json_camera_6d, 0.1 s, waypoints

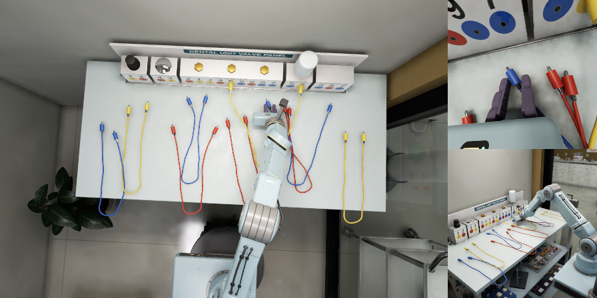R 184 -156 1263, 3 -71 70, 100 5 0, 21. Base. Camera 1264, 0 -9 -100
{"arm": {"position": [0.184, -0.156, 1.263], "rotation": [0.035, -0.701, -0.712, 0.999, 0.047, 0.002], "gripper": 0.021}, "base": [0.000, 0.000, 0.000]}

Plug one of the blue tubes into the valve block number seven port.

{"arm": {"position": [0.183, -0.156, 1.263], "rotation": [0.029, -0.707, -0.707, 0.999, 0.039, 0.002], "gripper": 0.021}, "base": [0.000, 0.000, 0.000]}
